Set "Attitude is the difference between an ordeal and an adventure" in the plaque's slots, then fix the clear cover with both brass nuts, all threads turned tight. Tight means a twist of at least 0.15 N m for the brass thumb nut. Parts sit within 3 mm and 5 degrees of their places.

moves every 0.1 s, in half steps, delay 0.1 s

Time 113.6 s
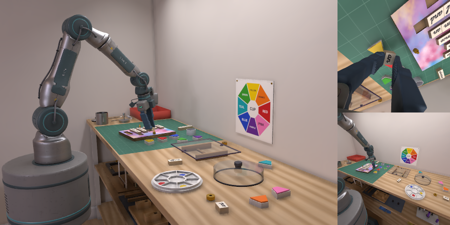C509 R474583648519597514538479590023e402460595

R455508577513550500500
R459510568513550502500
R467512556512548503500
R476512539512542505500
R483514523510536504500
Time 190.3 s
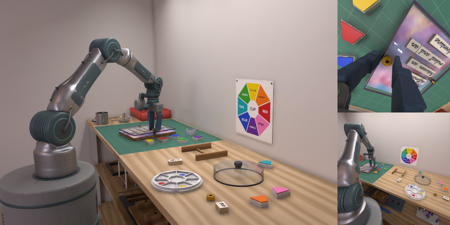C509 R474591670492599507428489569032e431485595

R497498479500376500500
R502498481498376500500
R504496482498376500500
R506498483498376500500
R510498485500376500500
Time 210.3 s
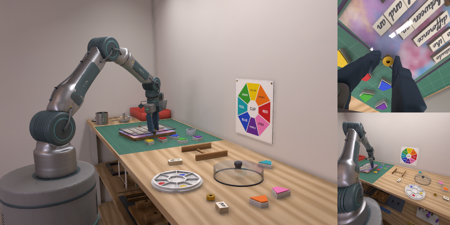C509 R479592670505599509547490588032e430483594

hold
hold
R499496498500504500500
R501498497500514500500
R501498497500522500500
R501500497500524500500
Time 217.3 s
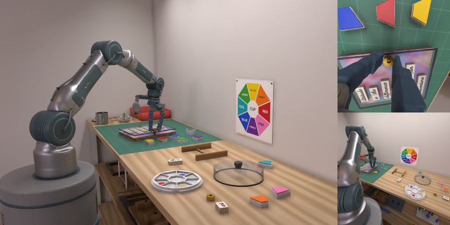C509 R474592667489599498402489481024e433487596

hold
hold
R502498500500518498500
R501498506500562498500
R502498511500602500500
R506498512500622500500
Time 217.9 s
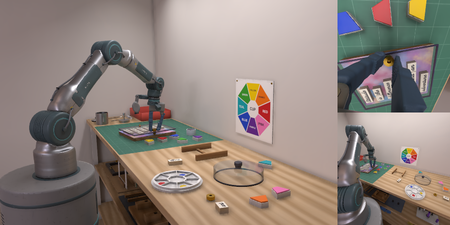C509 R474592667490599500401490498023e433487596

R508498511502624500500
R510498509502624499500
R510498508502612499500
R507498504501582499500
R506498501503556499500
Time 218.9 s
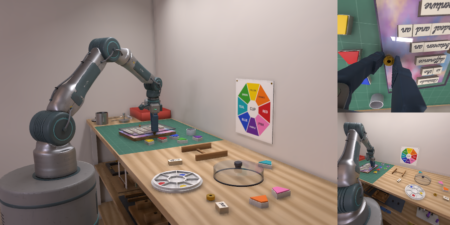C509 R476592671498599510476490597024e431484594

hold
hold
R499498497500506500500
R499498497500510500500
R499498498500514500500
R499496498500498500500
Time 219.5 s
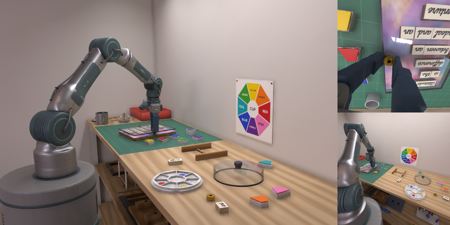C509 R476592670497600509474490596023e431484594

hold
hold
hold
hold
R499496498500500500510
R499496498500500500509
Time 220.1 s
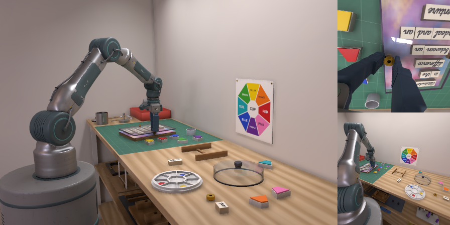C509 R476592670497600509473490596023e431484594

hold
hold
hold
R500494500
R499492502
hold
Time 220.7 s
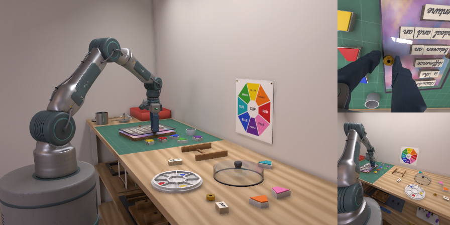C509 R476591671497600509473490596032e431484594

hold
hold
R499484498
R500470494502502499500
R506458473503512497500
R516458446506524495500
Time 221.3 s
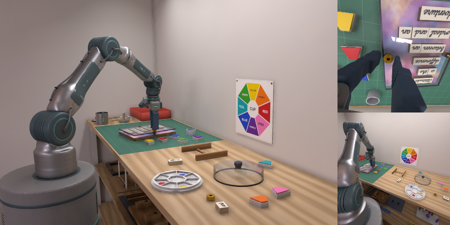C509 R476588670498599510474490596032e430483593

R525468413505528495500
R533478390503528495500
R535486378501526494500
R536488375500526496500
R534492376500524496500
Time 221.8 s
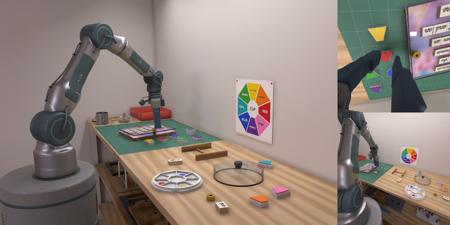C509 R484582646505599513497487599032e427471577

R534494377500522496500
R535494375500520496500
R536494373500520498500
R536496374498520498500
R534498376498520498500
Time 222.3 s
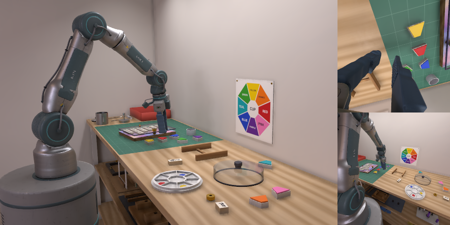C509 R493581615510599513516485598032e424463560

R533498376498518498500
R533498377498518498500
R536498376498518499500
R536500376498520499500
R534500374498520501500
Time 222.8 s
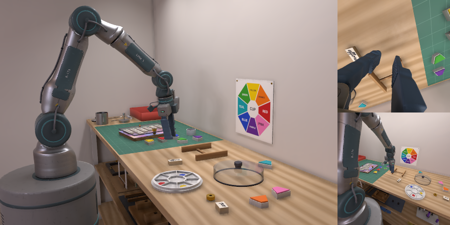C509 R502581583513599511531485594032e423460548

R535500375498518501500
R533500377497518499500
R534502377497518499500
R535504376497520499500
R535504375497520499500
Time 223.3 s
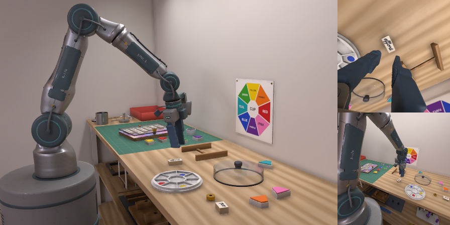C509 R510582552514599509546485587032e426460539

R534504376497518499500
R534504377497518499500
R535506377497520499500
R534508377498520501500
R534508378498520501500
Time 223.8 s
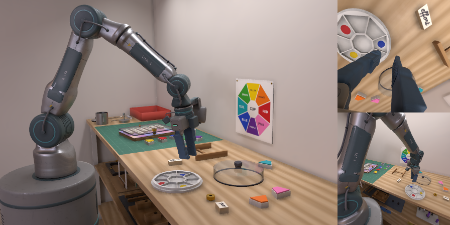C509 R518583524515599506559486579032e433463528

R535508377498522501500
R533510379500522503500
R532514379500522503500
R529518385501524504500
R528518395502524504500
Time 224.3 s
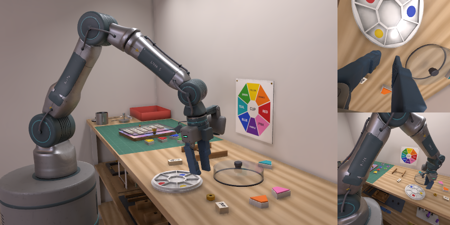C509 R527586492514599505574487566032e443470515

R522520414502522504500
R517520435502520504500
R509520460502518504500
R504516479502514504500
hold
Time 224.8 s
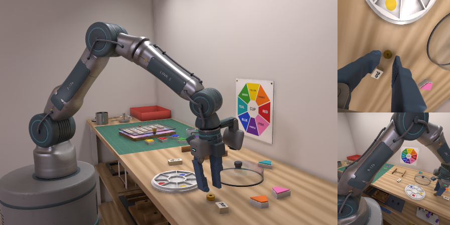C509 R533592472510599506585488551032e452480504

R498500499
hold
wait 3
R498498503
R497498505
hold
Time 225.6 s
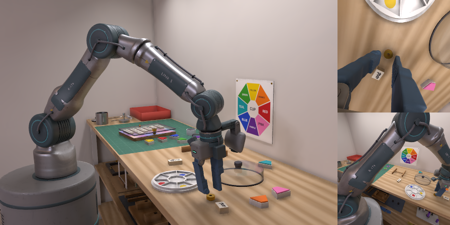C509 R533593471509599506587489548032e453481503

hold
R497496501
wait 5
R496504502
R494514506
R493526505497500501500
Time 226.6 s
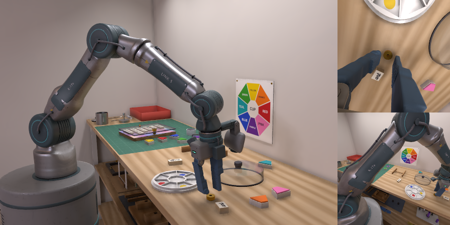C509 R533594472509599506587489548032e453481504

R495530501
R496526500
R496516500
hold
R497500501
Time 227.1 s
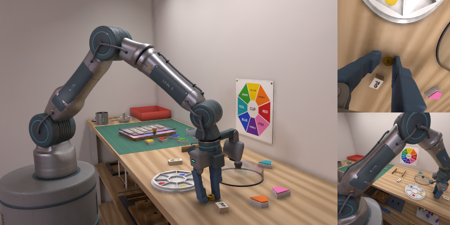C509 R532601472509600505587490548032e455483503

hold
R497498501500500500483
hold
hold
hold
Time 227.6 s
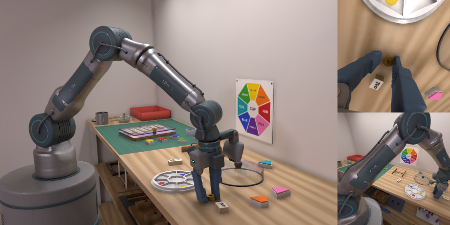C509 R532601472509600505587490548032e455483503

hold
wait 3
R497482501
R498468503500498500500
R495456509498478496500
R493454521494452494500
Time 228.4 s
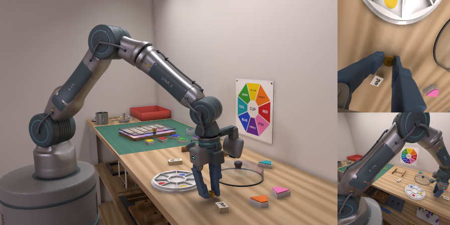C509 R532598473509600505587490549025e454482504

R483452549489430491500
R474456577488416493500
R465462602487412493500
R462470614488412494500
R457476620490418494500
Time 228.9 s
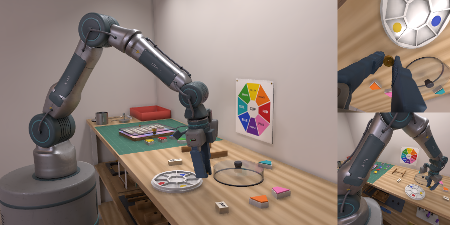C509 R526587490514599502536493593025e444471513

R457478621491422497500
R457480623492426497500
R457484624492428498500
R456486623492432497500
R457486623492434498500
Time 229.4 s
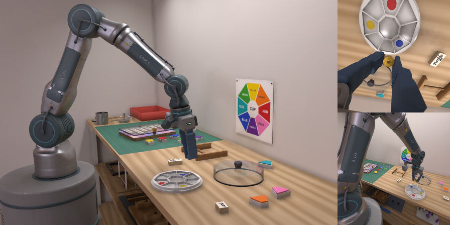C509 R517583518516599503475501597025e431462527

R457488625492434499500
R457490625492434498500
R457490624494436498500
R458490624493438499500
R458492625493438498500
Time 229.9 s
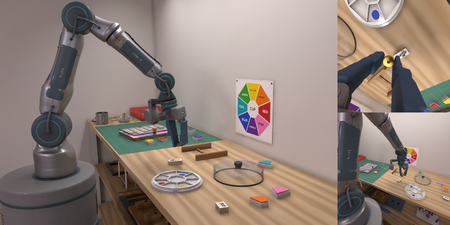C509 R505581552516599504422510562025e421458537

R456494626493438497500
R456494624492438498500
R458494625493438499500
R459494626493438498500
R458496625494438499500
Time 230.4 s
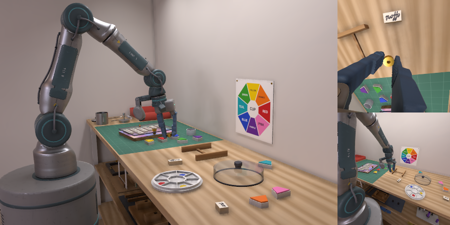C509 R494580584516599505402516510025e417458546

R457496624492438498500
R457498624492438498500
R458496625492438497500
R458498625494438498500
R457498625492438499500
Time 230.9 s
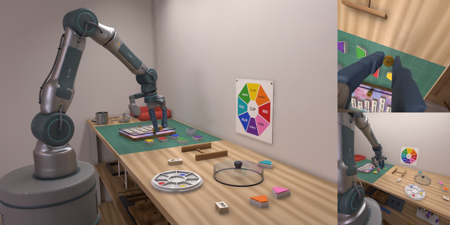C509 R484579615516599505412517455025e417460557

R456500624492438498500
R456500624491436499500
R457500623492434500500
R458500622492434499500
R460502622490432500500
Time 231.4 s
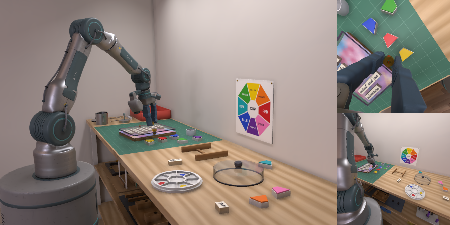C509 R473580647514599505451511414025e418466574

R459502620490430498500
R458504619489428500500
R458504618490426500500
R459506614488426501500
R464508602488426503500
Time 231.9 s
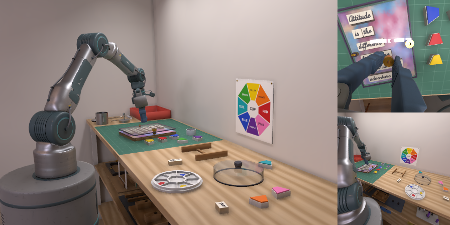C509 R462581678512599502513500401025e419478594

R468508591487428504500
R472508575489430502500
R477508560489434504500
R484508542491442503500
R491508526490452505500
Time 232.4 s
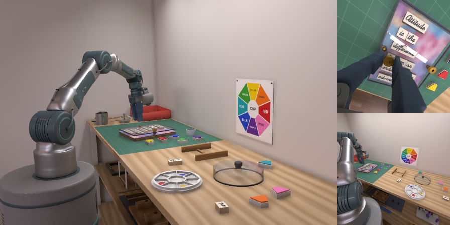C509 R455584699509600497568491427025e418496612

R494506511494464503500
R497502503496478501500
R498498497498490501500
hold
R501498497500500500500
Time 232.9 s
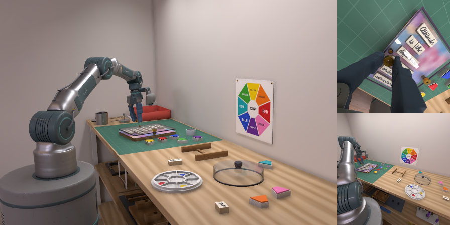C509 R453585702508599494583490446025e418503617

hold
hold
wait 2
R500494496
R500494493
R500496493
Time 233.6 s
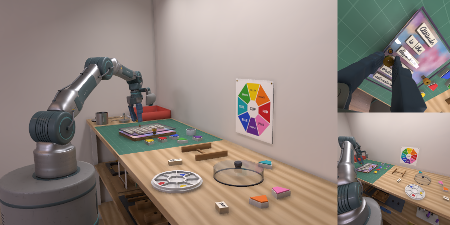C509 R454585702508599494583490445025e418504617

hold
hold
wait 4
R501498497
R503500501
R505502504
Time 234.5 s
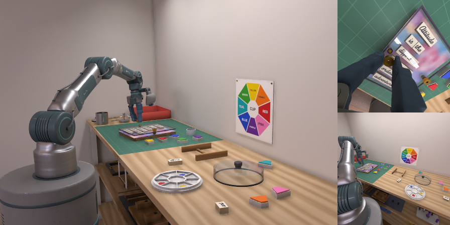C509 R454586701508599494583490445025e419503616

R504504507
R504504507
R503504505
R505504504
R504506502
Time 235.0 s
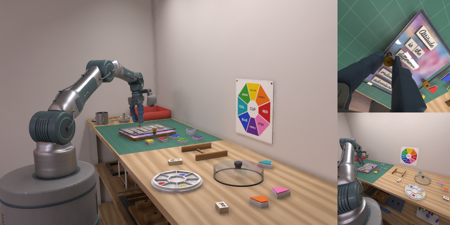C509 R455587703508599494583490445025e419507618

R503508501
R501506502502500499500
R500504500
R499502498
R498502497
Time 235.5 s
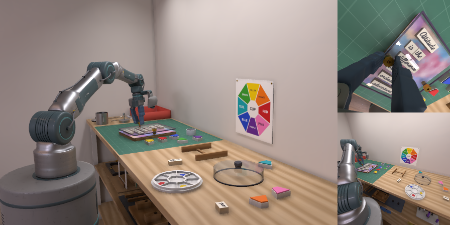C509 R456590704509599494583490445025e420509619

hold
R498500497
R501500497
R501502497
R500502496
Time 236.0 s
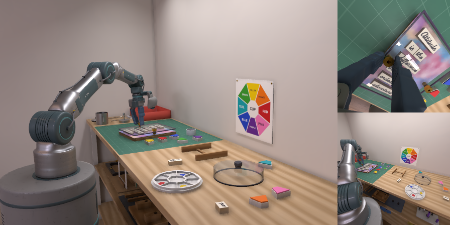C509 R456591704509599494583490445025e420509619

R498496497
hold
hold
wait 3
R496496493501550502500
R491496489501600502500
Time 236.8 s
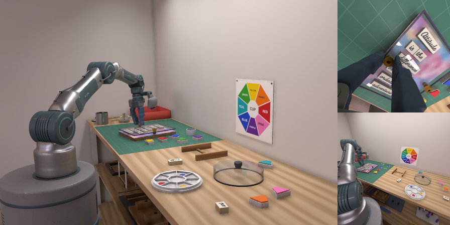C509 R456591704509599494583490445025e420509619

R488496489501624502500
R486496492499626502500
R485496495499626502500
R484496497500626502500
R486496500500626500500
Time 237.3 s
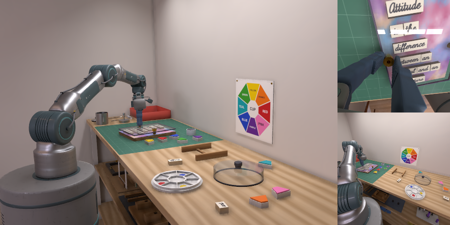C509 R453591703500599490510490401024e422512621

R486496503498626500500
R487496506498626501500
R491496507500626503500
R493498509502626501500
R497498512500626500500
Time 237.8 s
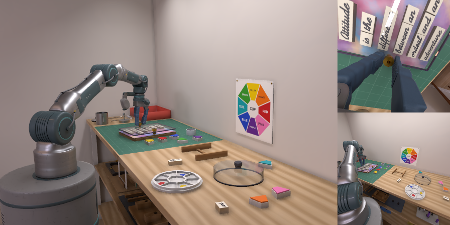C509 R450591705490599496410489458024e423511620

R500498510500626500500
R502498510500626502500
R506498509500626502500
R508498507498626501500
R509498505500626500500
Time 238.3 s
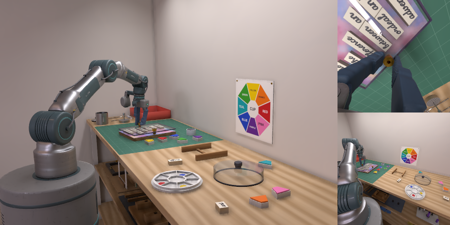C509 R450591708491599507423488562024e423506617

R513498503500626500500
R513498500500626500500
R513498497498626500500
R512498494500626500500
R512498491500626500500
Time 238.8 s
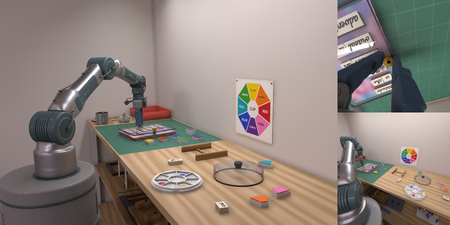C509 R454591709501599510522490597024e421504616

R510498489500628500500
R509498485499628498500
R505498484498626499500
R502498483498618499500
R501496488500576500500
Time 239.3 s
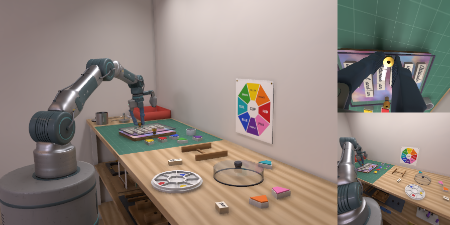C509 R456591707509600503597491522024e420506618

R500496494500530500500
hold
hold
R500496498502500500510
R500496498502500500509
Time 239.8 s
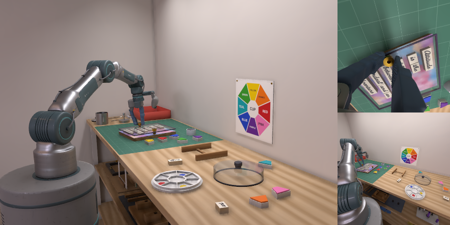C509 R456591706509600499599491488023e420507618

hold
R500496498500500500500
R500496498500492500500
R500496504500450500500
R501496508500404500500
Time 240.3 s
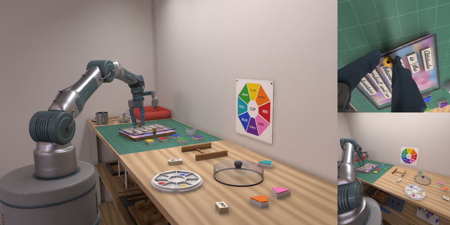C509 R457591706509600499599491488033e420507618

R498494512502380498500
R493496513502374498500
R489496510502374501500
R485498509500374500500
R484498505502374499500
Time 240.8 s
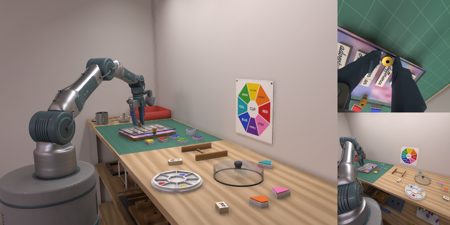C509 R456591709506600508563490577033e420505617

R482496500502374499500
R482496494502374501500
R482496492500374502500
R482498490500374500500
R484498486500374500500
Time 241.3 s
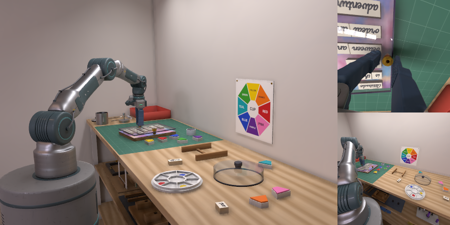C509 R452591710495599510459489590033e422505617

R488496483502374501500
R492496481500374500500
R496498479500374500500
R499498478500374500500
R504498478500374500500
